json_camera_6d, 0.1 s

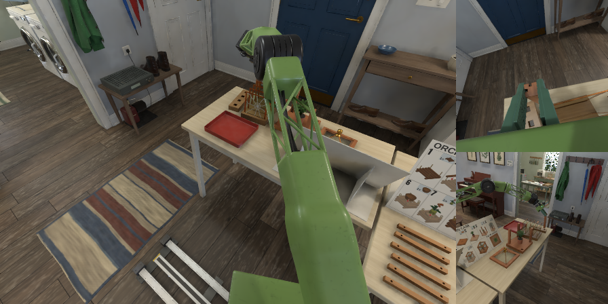R 197 -530 1231, 43 -3 90, 81 45 -37, 19. Base. Camera 1557, 0 -69 -72
{"arm": {"position": [0.197, -0.530, 1.231], "rotation": [0.397, -0.892, -0.219, 0.813, 0.452, -0.367], "gripper": 0.019}, "base": [0.000, 0.000, 0.000]}

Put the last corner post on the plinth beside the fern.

{"arm": {"position": [0.198, -0.530, 1.232], "rotation": [0.397, -0.892, -0.218, 0.812, 0.452, -0.369], "gripper": 0.000}, "base": [0.012, 0.027, -0.058]}
